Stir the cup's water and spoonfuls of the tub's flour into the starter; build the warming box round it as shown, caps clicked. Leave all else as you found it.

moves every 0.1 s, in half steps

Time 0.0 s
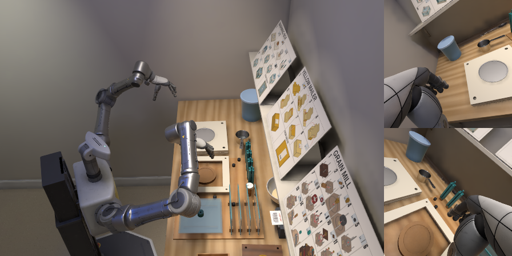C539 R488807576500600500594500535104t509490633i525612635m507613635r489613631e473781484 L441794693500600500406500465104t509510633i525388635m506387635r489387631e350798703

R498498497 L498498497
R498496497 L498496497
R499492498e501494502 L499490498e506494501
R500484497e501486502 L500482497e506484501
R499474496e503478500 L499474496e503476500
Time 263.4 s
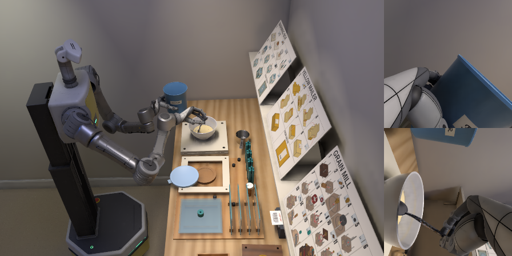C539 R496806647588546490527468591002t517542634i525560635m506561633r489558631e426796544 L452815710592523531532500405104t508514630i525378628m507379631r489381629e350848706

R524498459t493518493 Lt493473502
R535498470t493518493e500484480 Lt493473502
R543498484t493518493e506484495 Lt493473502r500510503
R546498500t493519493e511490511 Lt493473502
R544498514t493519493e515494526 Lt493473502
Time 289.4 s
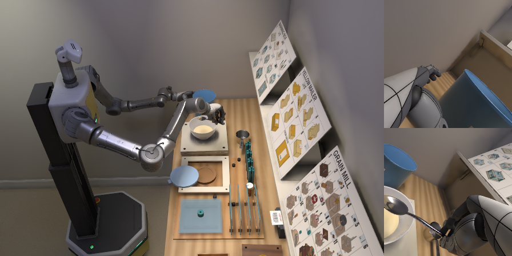C539 R514799636525597502562482576002t517542634i525560635m506560634r489557632e435777547 L488834732570522432430498428104t506538616i525358612m507357612r489357608e348839740

R498500497501498502500t494518493
R496506495502494503500t494518493
R492512493502488503500t494518493
R490520490504482505500t494518493
R490528487503476508500t494518493
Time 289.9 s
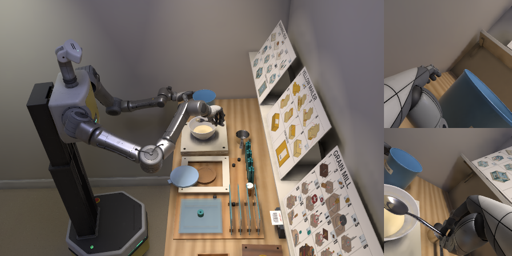C539 R513802635522597506556482581002t517542634i525560635m506560634r489557632e434777544 L488834732570522432430498428104t506538616i525358612m507357612r489357608e348839740

R489534486505470509500t495518493
R489536486506468511500t495518493
R488536484507468512500t495518493
R489538486507468512500t495518493
R490542490506468511500t495518493 L497498500
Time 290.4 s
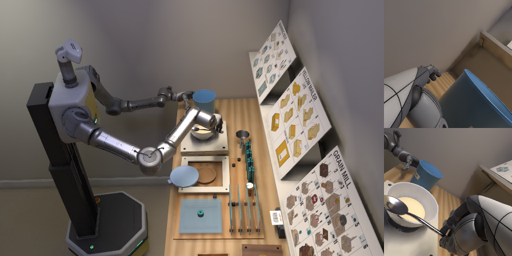C539 R510813631509598516532482593002t517542634i525560635m506560634r489557632e433778543 L488834732570522432430498428104t506538616i525358612m507357612r489357608e348839740

R492546496506468511500t495518493
R496556505506468511500t495518493
R499562511506470511500t495518493
R500560513506476508500t495518493
R500552510504480505500t495518493i498488495
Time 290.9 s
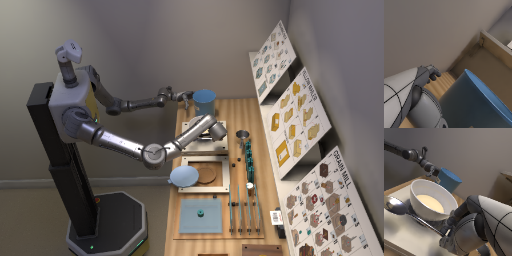C539 R509827633496597522508478597002t517542634i525560635m506560634r489557632e436783556 L488834732570522432430498428104t506538616i525358612m507357612r489357608e348839740

R498538504502486503500t495518493
R498522501501492502500t495518493
R497510500501496502500t495518493
Rt495518493i497489496
Rt495518493
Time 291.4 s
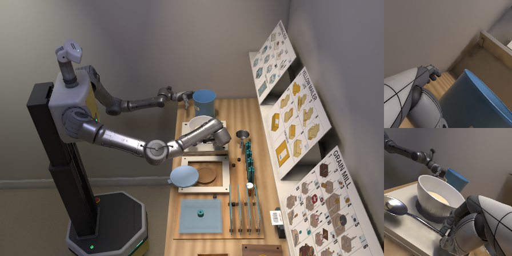C539 R509835634491597524499476597002t517542634i526560635m506560634r489557632e438784563 L487834732570522432430498428104t506538616i525358612m507357612r489357608e348839740

R498496497497500500500t495518493
Rt495518493i498488495
R497502500t495518493
R494518499502500499500t495518493
R493530498t495518493i497489495
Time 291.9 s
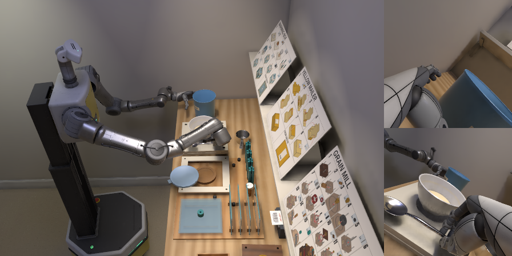C539 R509837634491597523499476597002t517542634i526559635m506560634r489557632e438785564 L487834732570522432430498428104t506538616i525358612m507357612r489357608e348839740

R495530496503502500500t495518493
R496520498t495518493
R496508498t495518493i498488495
R497500500t496512496i499492497m500499500r500498499
Rt499503499i500498499r500499500
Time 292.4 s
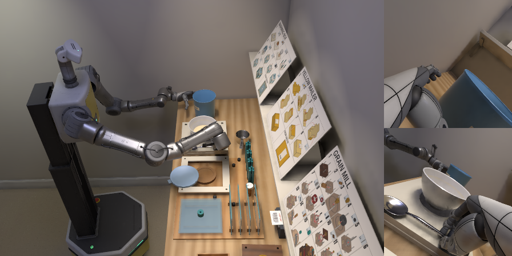C539 R509842634491597525500475597002t517542634i525560635m506560634r489557632e437787565 L487834732570522432430498428104t506538616i525358612m507357612r489357608e348839740

Rt500499500i500501500m500501500r500501500
hold
Ri499501500m500501500r500502500
Rt500499500m500502500
Rt499497500i500504500m500504500r500504500
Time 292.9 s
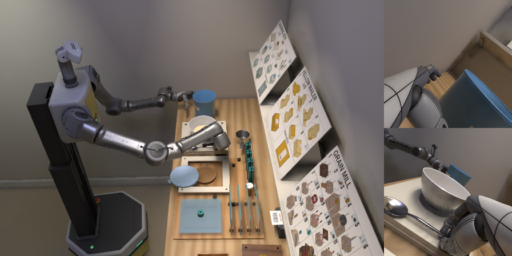C539 R509842634491597525500475597006t517540634i525562635m506562634r489559632e437787565 L487834732570522432430498428104t506538616i525358612m507357612r489357608e348839740

Rt499491500i500508500m500508501r500509500
Rt498490500i500507500r500509499
Rt498490500r500508500
Rt499491500r500504500
R498500497
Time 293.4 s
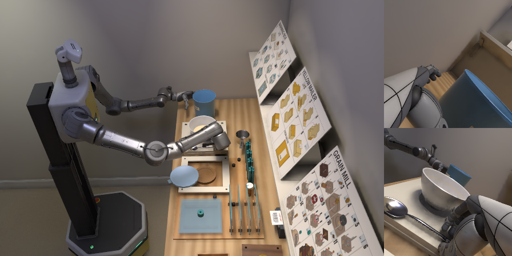C539 R509842634491597525500475597023t515530634i525569635m506570635r489570631e437787565 L487834732570522432430498428104t506538616i525358612m507357612r489357608e348839740

Rt500498500
Rt500503500
Rt501505500
hold
hold
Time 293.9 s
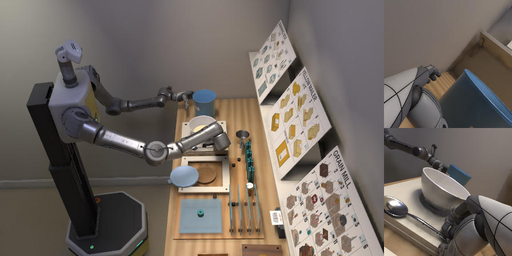C539 R509842634491597525500475597022t515531634i525570635m506570635r489570631e437787565 L487834732570522432430498428104t506538616i525358612m507357612r489357608e348839740

R498484497
R498468497
R496456495
R498454494
R498462497
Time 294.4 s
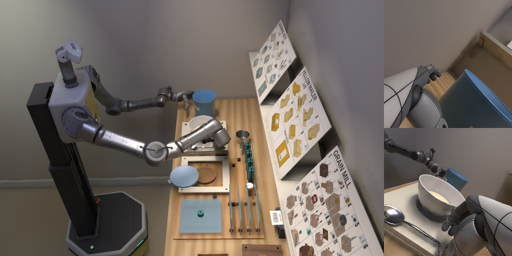C539 R509835633492597524500475597022t515532634i525570635m506570635r489570631e437785562 L487834732570522432430498428104t506538616i525358612m507357612r489357608e348839740

R499474498e507482502
R499486498
hold
R496498498
hold
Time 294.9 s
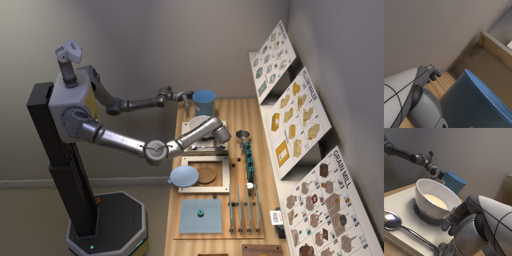C539 R510831633491597525500475597022t516532634i525570635m506570635r489570631e438783561 L488834732570522432430498428104t506538616i525358612m507357612r489357608e348839740

hold
Rt499495502i500506502m500496498r500499499
Rt497483503i498520503m499484485r499488492
Rt495469501i495531501m499476464r500473471
Rt495466498i495532498m500481456r500475454
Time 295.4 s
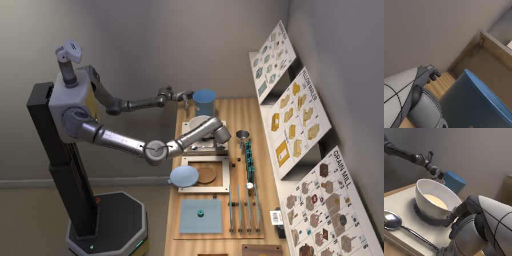C539 R510831633491597525500475597038t513516637i523588638m505553618r488556621e438783561 L487834732570522432430498428104t506538616i525358612m507357612r489357608e348839740

Rt496474496i494524496m501493466r501487455
Rt498486497i496513497m501500483r501500472
Rm501500494r501500489
Ri499502499m500501495r500500494
Ri499502499r500500496
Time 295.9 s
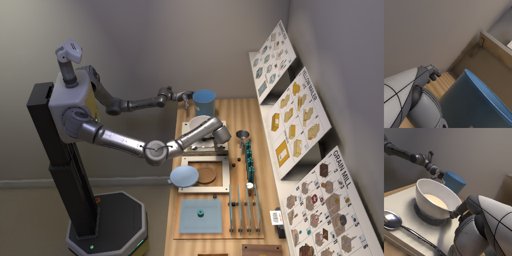C539 R510831633491597525500475597072t509490633i517611635m507546583r489543575e438783561 L488834732570522432430498428104t506538616i525358612m507357612r489357608e348839740

R496496498499498498500t501505501i500499500
R493496491497498492500t501508501i500496501
R487496480493496488500t502511501i501492501
R480496468491494482500t502511500i500490501
R473494462488492479500t502511500i500489500
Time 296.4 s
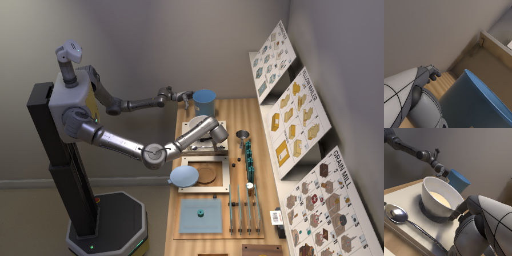C539 R508830629500598520495480598058t511501634i517604635m506547580r489543572e435784554 L487834732570522432430498428104t506538616i525358612m507357612r489357608e348839740

R467494455485490474500t502510500i500490500
R466496453484488469500t502510500i500489500
R465498451484488469500t502511500i500489500
R465498451484488469500t502511500i500489500
R463498453484488469500t502509500i500489500
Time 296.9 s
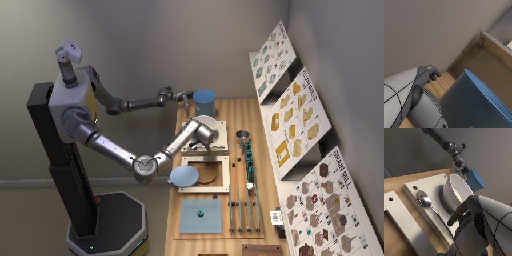C539 R501830617523597507483497598035t513516634i516588635m506547580r489543572e427784534 L487834732570522432430498428104t506538616i525358612m507357612r489357608e348839740

R463498453484488469500t501508500i500489500
R464498450484486469500t501507500i500494500
R465500449485486471500i500495500e464486447
R465500449485486471500t500501500i499496500
R465500449487484470500t500499500i500498500
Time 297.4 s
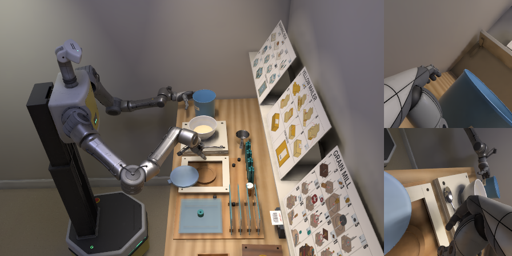C539 R492829601553585497473521594018t515527634i517576636m506547580r489543572e415781517 L487834732570522432430498428104t506538616i525358612m507357612r489357608e348839740

R465500449487484470500t500505499i500493499m500500499r500500499
R465500446487484470500t500500501i500499500m500501500
R465502446487484470500t500502499i500496499
R464502447487484470500t500499500i500502500m500500501
R463502445487482470500r500500501
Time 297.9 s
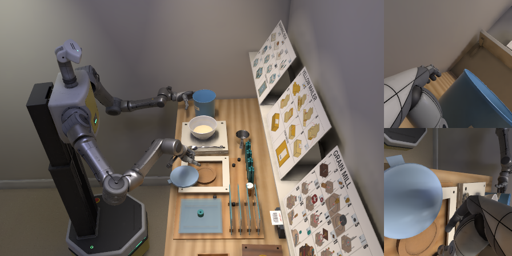C539 R483829587575566497468541585015t515528634i517572635m507547580r489543571e399778503 L487834732570522432430498428104t506538616i525358612m507357612r489357608e348839740

R463502445487480470500
R460502445487480470500
R460502445488482471500
R458504446488480471500
R456504450486478473500
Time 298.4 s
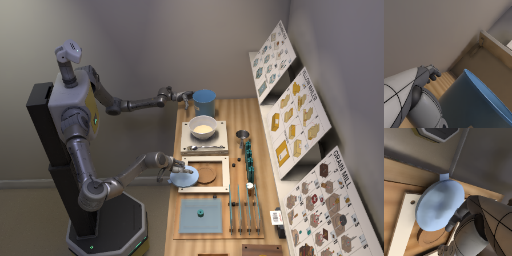C539 R475829574589545505467558574016t515528634i517574635m507547580r489543572e379771491 L487834732570522432430498428104t506538616i525358612m507357612r489357608e348839740

R453506453485480471500
R450510458485480471500
R446514463484480472500
R444518470482480474500
R440524478482482474500
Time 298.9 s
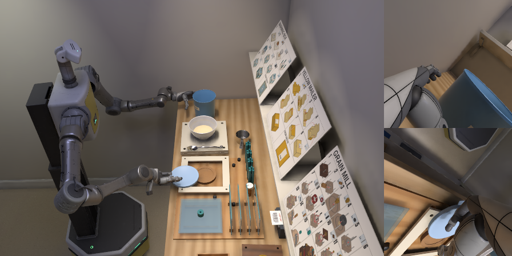C539 R460831562596521520471578555016t515528634i517574635m507547580r489543572e360767486 L487834732570522432430498428104t506538616i525358612m507357612r489357608e348839740

R437528488479482473500
R435532498478484474500
R435536508476488476500e421570513
R439538517472488476500e429574520
R446536522470490478500e443566521
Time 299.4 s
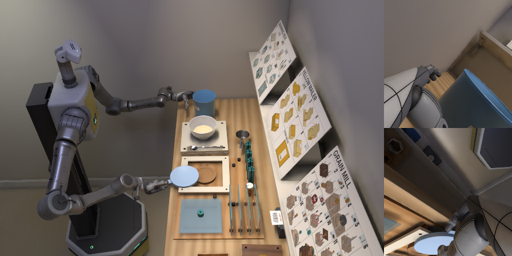C539 R443840563594505532484593532016t515528634i517574635m507547580r489543572e339781488 L487834732570522432430498428104t506538616i525358612m507357612r489357608e348839740

R457532523471492479500e460556521
R469526522471492482500e475548520
R484516518473494485500
R497510512477496490500
R503504508484496492500
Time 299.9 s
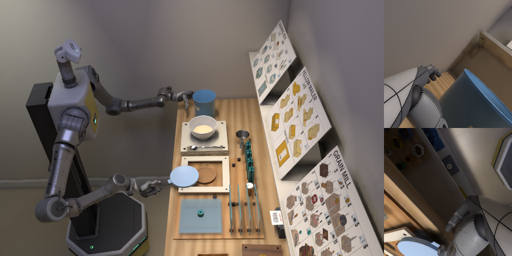C539 R436846568593500538497600508016t515528634i517574635m507547580r489543572e334793492 L487834732570522432430498428104t506538616i525358612m507357612r489357608e348839740

R504500505488498494500
hold
hold
hold
R512500506t500502500i499498500
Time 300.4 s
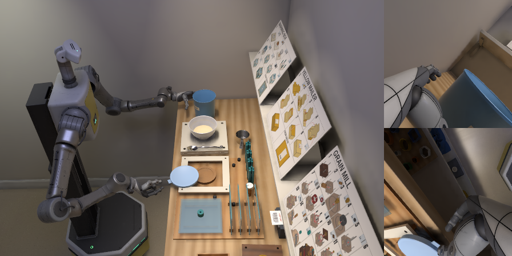C539 R437846569592500539500600500016t515528634i517574635m507547580r489543572e335794493 L487834732570522432430498428104t506538616i525358612m507357612r489357608e348839740

R525500513t500503500i499497500
R531500514i500496500
R528498514t500503500i500496500
R523498513t500501500r500500499
R519496511t501511498i502489497m500500498r500500498
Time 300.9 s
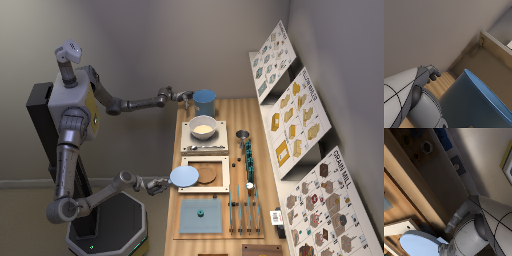C539 R444846572592500539500600500011t515531634i517570635m507547580r489543572e343797494 L488834732570522432430498428104t506538616i525358612m507357612r489357608e348839740

R511498507t500500501i500499500m500501500r500500499
Rt500504499i501495499
Rt500511496i501488496m500500497r500500498
Rt500499501i499502501m500500501r500500501
Rt500499502i499502502
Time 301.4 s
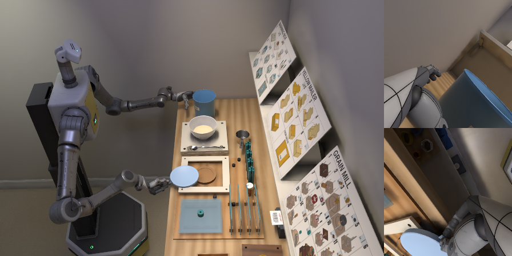C539 R446846573592500539500600500000t517541632i518558632m507547578r489544570e345798494 L487834732570522432430498428104t506538616i525358612m507357612r489357608e348839740

Rt499496502i499505502m500500502
Rt501514495i502486495m500500498r500500498
Rt500501500i500499500m500499500r500500501
Rt500502501i500500501m500500501r500500501
Rt499501500i500501500m500500501r500500501
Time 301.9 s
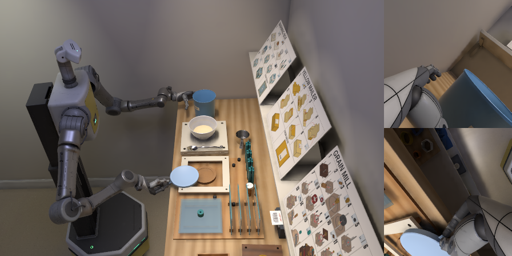C539 R446846573592500539500600500000t517541633i518559634m507547579r489543571e346798494 L487834732570522432430498428104t506538616i525358612m507357612r489357608e348839740

Rt502517494i503485494m500500497r500500497
Rt503528487i505474487
Rt499500500i499502501m500500501r500500501
Rt500510497i501493497m500500499r500501500
Rt502521491i503482491m500500497r500501497
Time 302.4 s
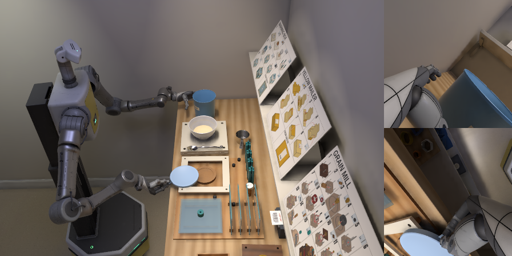C539 R446846573592500539500600500000t518544633i518558634m507547579r489544570e346798494 L487834732570522432430498428104t506538616i525358612m507357612r489357608e348839740

Rt503525488i505477488r500500497
Rt502524489i503477488m500500497r500500497
Rt502523489i503476488m500500497r500500497
Rt502523489i504477488m500500497
Rt502524489m500500497r500501497
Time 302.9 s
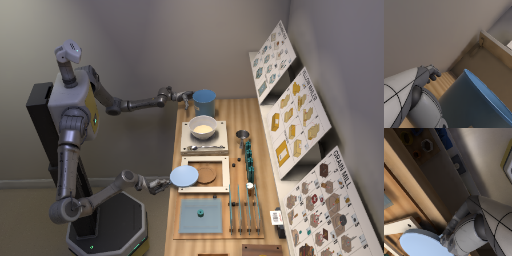C539 R446846573592500539500600500000t518545633i518557633m507547573r489544565e346797494 L487834732570522432430498428104t506538616i525358612m507357612r489357608e348839740

R497494500t502524488m500500497r500501497
R497482500t502524489m500500497
R498468501t502524489m500501497r500501497
R498456501t502524489
R498450501t502524489r500501499
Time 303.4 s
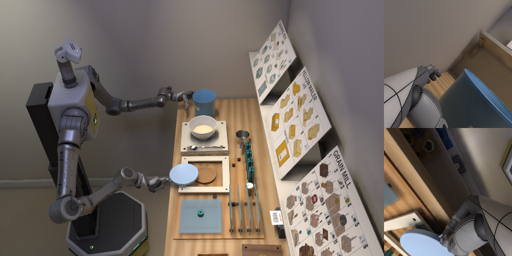C539 R446842573592500539500600500000t518545633i519557633m507548569r489546561e347793492 L487834732570522432430498428104t506538616i525358612m507357612r489357608e348839740

R500458500t502524489m500501499e508478491
R498470501t502524489e504488495
R497484500t502524489e503492498
Rt502524489e503498500
Rt502524489
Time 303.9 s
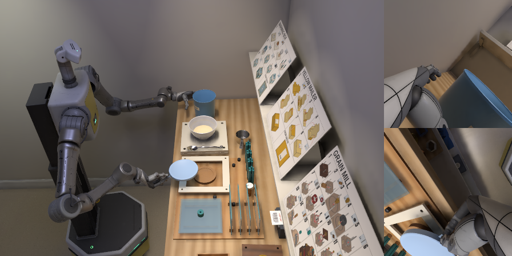C539 R446834573592500539500600500000t518545633i519557633m507549568r489546561e349788490 L487834732570522432430498428104t506538616i525358612m507357612r489357608e348839740

Rt502524489
Rt502524489 L499496498
Rt502524489 L498482491502500499500
Rt502524489 L496464482506502498500
Rt502524489i504477488 L497444470510502497500
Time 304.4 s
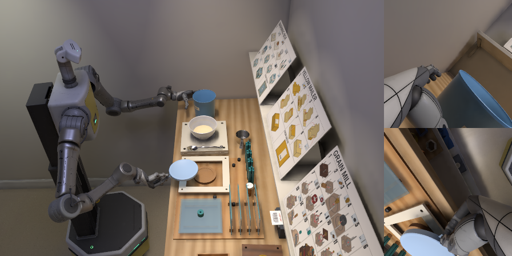C539 R446834573592500539500600500000t518545633i519557633m507549568r489546561e349789490 L487830730569523432430500429104t506538616i525358612m507357612r489357608e349839740

R500498503t502524489 L495426458515504496500
R514500512502498499500t502524489 L495412451516506495500
R528502524500496500500t502524488 L495406448516506495500
R545502538500494500500t502524488 L495404445518506496500
R559498550500492500500t502524488 L494404444519508495500
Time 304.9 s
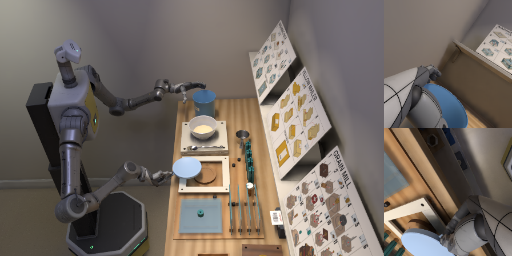C539 R451834576591500540500600500000t518545633i518557633m507549568r489546561e356793492 L486810718568530433428512432104t506538616i525358611m507357612r489356608e356838738

R563490565500492500500t502524489 L493402442519508495500
R563478578498492501500t502524489 L492404441518508496500
R555468584500494503500t502524489 L490406442518508496500
R548462587500494503500t502524489e596524552 L491406439520508497500e569456520
R540456591t502524489 L488408436522510498500
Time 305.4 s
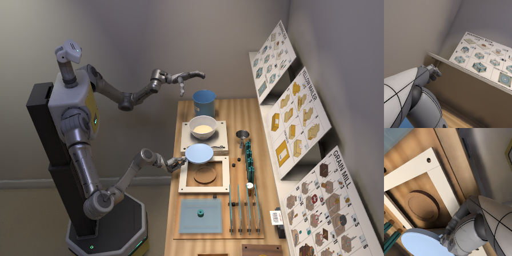C539 R469829599588500547500600501000t518545633i518557633m507549568r489546561e381800504 L485782700565541436424528441104t506538616i525358611m507357612r489357608e372830741

R536454591500498500500t502524489 L487412431523512500500
R530456593500498500500t502524488 L484418427524514502500
R525460597501498502500t502524488 L480422422525516503500
R521460598501498502500t502524489 L476428420528518504500
R517462601t502524489e576514591 L473436420529522505500
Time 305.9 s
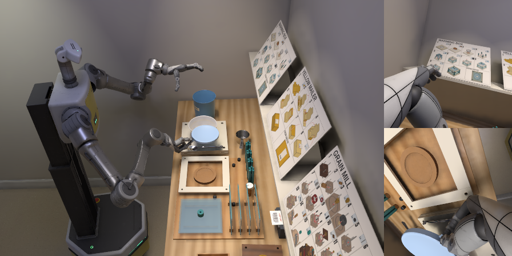C539 R477819622588500548499600501000t518545633i518557633m507549568r489546561e405805524 L481763682557555439418537457104t506538616i525358612m507357612r489357608e395812743

R513464601t502524489e568514597 L471444427531522507500
R510466604500498500500t502524489e563508601 L471452437531522507500
R507470603t502524489e556502601 L469458443531524507500
R503474604501498502500t502524489e550500603 L468464446531524507500
R497476604t502524489e543498604 L468466452529524508500
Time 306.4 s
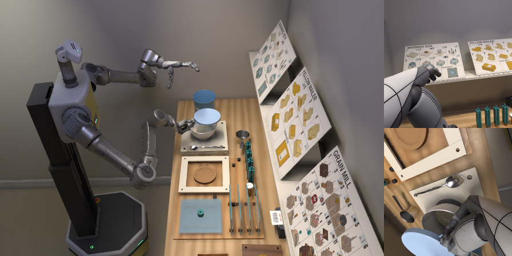C539 R481810653587500550499600501000t518545633i518557633m507549568r489546561e422807551 L472750662540576449409541489104t506538616i525358612m507357612r489357608e412789742

R494478603t502524489e535494604 L466470456529524508500
R493478605500498500500t502524489e528490605 L464474457529522505500
R488480605t502524489e521488602 L462476458529522505500
R488482605501498502500t502524489e516486602 L462478458529522508500
R490484604t502524489e512484600 L461480457531522507500e526426478
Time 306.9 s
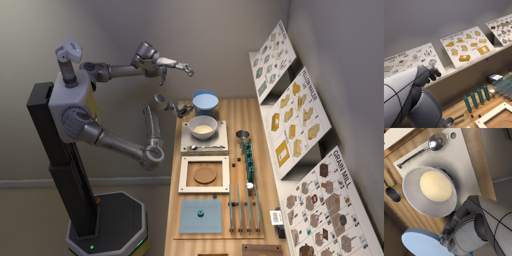C539 R480805680586501550498600502000t518545633i518557633m507549568r489546561e429805580 L463745652527589464408535517104t506538616i525358612m507357612r489357608e421769737

R491490603501498502500t502524489e507482596 L461482457531520507500e520410490
R492496600t502524489e500482591 L462484458531520507500e514408489
R492506585t502524489e493488576 L466486463526518505500e508418491
R493518566501496502500t502524489e489496554 L471490469521514504500e502430493
R496524541t502524489 L480492478515510503500e501450492
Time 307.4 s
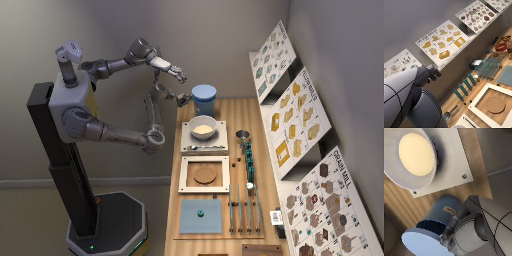C539 R479805708586502551497600502000t518545633i518557633m507549568r489546561e428801603 L453742642517598488412521542104t506538616i525358612m507357612r489357608e425745734

R499524521t502524489 L488494484510508503500
R499514506t502524489 L494496489
Rt502524489
Rt502524489
Rt502524489 L496498498
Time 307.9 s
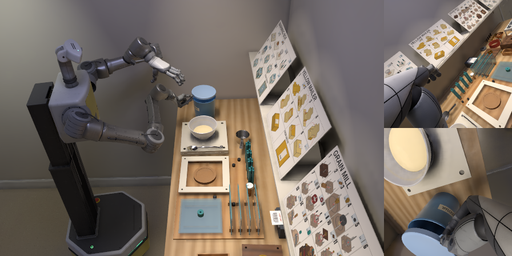C539 R479809711585502552496600502000t518545633i518557633m507549568r489546561e427802606 L451741640515598492413517546104t506538616i525358612m507357612r489357608e425742732

Rt502524489
Rt502524489
Rt502524489 L498500497
R499498496t502524489
Rt502524489
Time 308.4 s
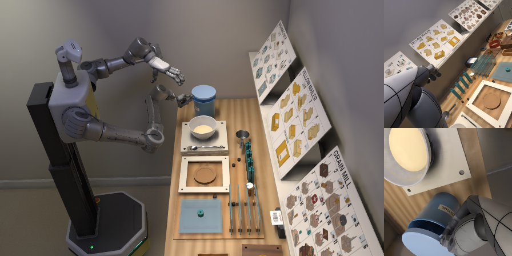C539 R479809711585502552496600502000t518545633i518557633m507549568r489546561e427802605 L451741640515598491413518546104t506538616i525358612m507357612r489357608e425742732

Rt502524489
Rt502524489 L498498497
Rt502524489
R498504494502500496500t502524489
R495514491504502489500t502524489
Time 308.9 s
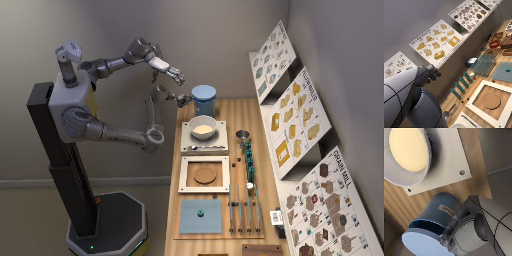C539 R479809711585501552498600503000t518545633i518557633m507549568r489546561e427802605 L451741640515598491413518546104t506538616i525358612m507357612r489357608e425742732

R493520488505502486500t502524489
R491522489505500486500t502524489
R494522492505500491500t502524489
R496520495502500496500t502524489
R499514498t502524489
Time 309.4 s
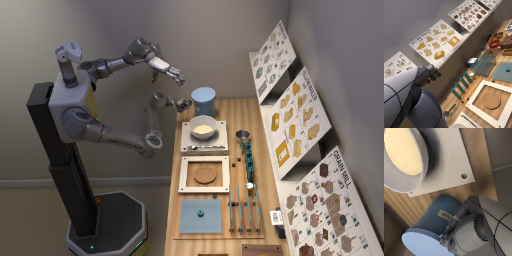C539 R478815709585491551507600506000t518545633i518557633m507549568r489546561e424808601 L451741640515598491413518546104t506538616i525358612m507357612r489357608e425742732

R502506503t502524489
R505500504t502524489
R505498504t502524489
R503496500t502524489
R500496497500500503500t502524489
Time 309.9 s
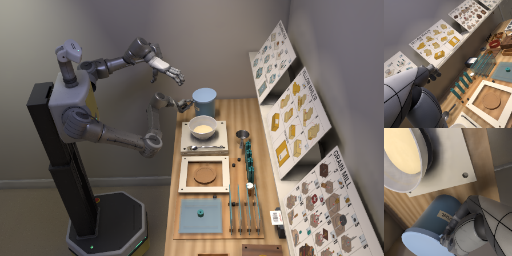C539 R479816710585491551507600506000t518545633i518557633m507549568r489546561e424807602 L451741640515598491413518546104t506538616i525358612m507357612r489357608e425742732

R499496498498500504500t502524489
R499496498496500505500t501524489
R499496498496500505500t501524489
R499498498498500504500t501524489
R499498498498500504500t500512495i502488495
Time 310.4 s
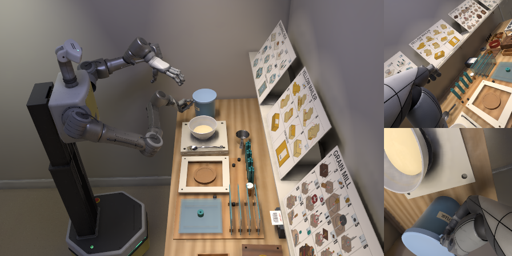C539 R479816710586496551502600504000t518545633i518557633m507549568r489546561e425806603 L451741640515598491413518546104t506538616i525358612m507357612r489357608e425742732

Rt500501500i500499500
Rt500499500i500501500
hold
Rt500500499i500501499
Rt500500499
